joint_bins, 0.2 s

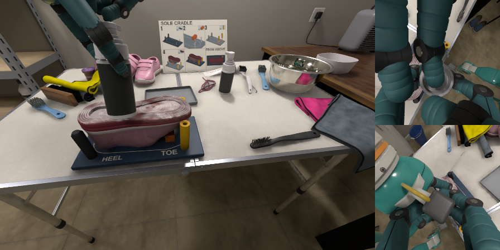R joints 112 49 -85 105 -73 45 -70, 452 81 289, 3 59 -81, 83 -47 -31, 4, tips 0 -14 146, 12 10 147, -12 5 144. L joints 63 44 -31 115 -101 97 -82, 430 76 216, 0 -39 -92, -87 -45 19, 25, tips 0 21 144, 12 -19 145, -12 -23 146. Torso joints 446. Base. Head -6 41. Camera 189 -9 295, 75 -8 -66, -10 -99 0

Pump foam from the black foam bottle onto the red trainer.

130 129 130 128 131 131 127 19 128 128 128 128 128 128 128 129 129 128 128 128 128 128 128 128 20 128 128 128 128 128 128 128 128 128 128 128 128 128 128 128
